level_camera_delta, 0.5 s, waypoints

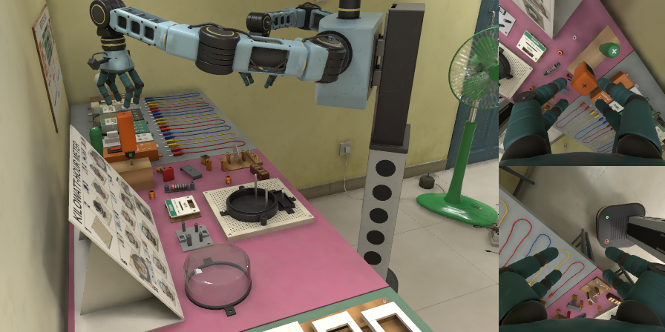R 30 431 1522, 0 100 0, 90 0 -44, 60, tips 19 -38 120, 19 38 120, -19 38 120, -19 -38 120. L -345 344 1092, 0 100 0, -91 0 42, 41, tips 19 29 131, 19 -29 131, -19 -29 131, -19 29 131. Base. Camera 612, -1 45 89, 100 1 0

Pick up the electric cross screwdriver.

R499500500500500500501t500500500i500500500m500500500r500500500 L501520507500500500501t500500500i500500500m500500500r500500500 B500500500
